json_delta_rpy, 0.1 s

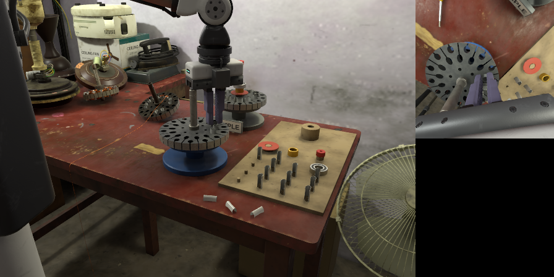R 672 -125 96, -1 1 -100, 63 -78 -1, 10. Base. Camera 9 -319 354, 87 28 -41, 30 -95 -1

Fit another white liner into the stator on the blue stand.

{"arm": {"position": {"x": 0.0, "y": 0.0, "z": -0.8}, "grip": 0.20}}
